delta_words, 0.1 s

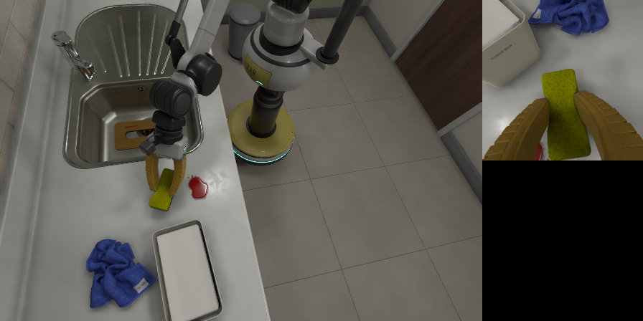R -160 663 221, -14 81 -56, -97 0 24, 33. Camera 1585, 7 90 43, 100 -8 0

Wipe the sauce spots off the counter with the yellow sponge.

R right 49 down 2 away 16 cw 8 close 1
